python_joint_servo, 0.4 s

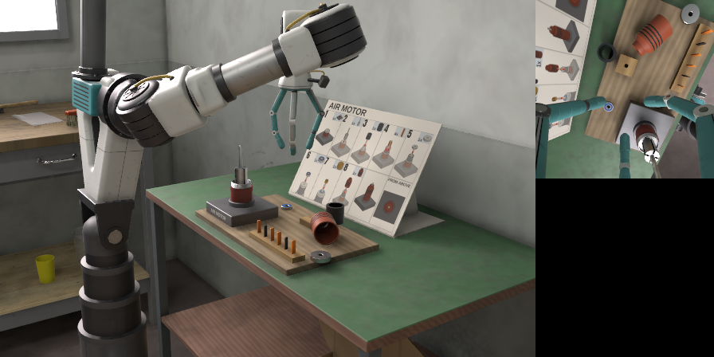R joints 127 41 -109 105 -66 86 71, 466 -107 1027, -1 1 -100, -98 19 1, 62, tips 0 -37 199, 33 19 200, -33 19 200. Torso joints 287. Camera -433 -1378 1424, 52 80 -30, 84 -54 0
arm.servo_j([2.213, 0.713, -1.907, 1.839, -1.160, 1.507, 1.232])
arm.gripper.move(0.062)
arm.move_thumb(0.000, -0.037, 0.199)
arm.move_index(0.033, 0.019, 0.200)
arm.move_middle(-0.033, 0.019, 0.200)
torso.move(0.287)

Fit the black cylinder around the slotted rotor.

arm.servo_j([2.087, 0.788, -1.969, 1.742, -1.294, 1.440, 1.066])
arm.gripper.move(0.063)
arm.move_thumb(0.000, -0.037, 0.200)
arm.move_index(0.032, 0.019, 0.200)
arm.move_middle(-0.032, 0.019, 0.200)
